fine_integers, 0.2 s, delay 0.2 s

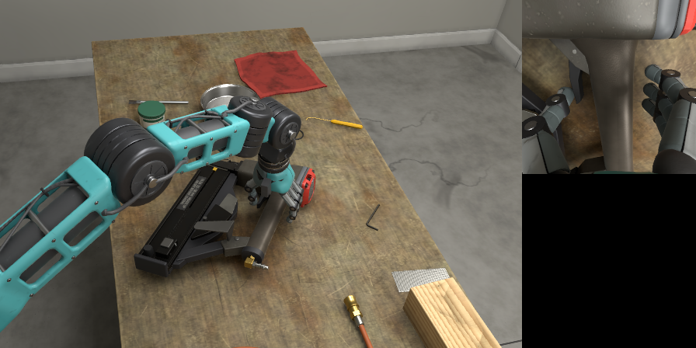R 342 -594 41, 6 -9 -99, -56 -83 5, 69, tips 0 -43 122, 19 40 123, 0 41 124, -19 41 123. Camera -468 -296 909, 70 -23 -67, -25 -97 7
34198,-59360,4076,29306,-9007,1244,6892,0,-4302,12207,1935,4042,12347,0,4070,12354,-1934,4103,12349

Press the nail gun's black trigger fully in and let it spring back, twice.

34216,-59328,4090,29308,-9006,1242,5244,0,-4241,12214,1935,2355,12349,0,2467,12355,-1935,2448,12350
